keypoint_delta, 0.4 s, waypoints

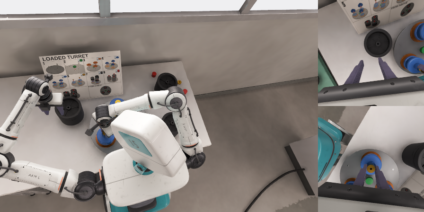R -71 1045 315, 0 100 -1, -66 0 75, 30. L -322 992 389, -1 100 0, 100 1 8, 57. Base. Camera 1196, 19 89 42, 98 -20 0

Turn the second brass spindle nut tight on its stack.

R500500500502500490497500514 L500500500 B500500500
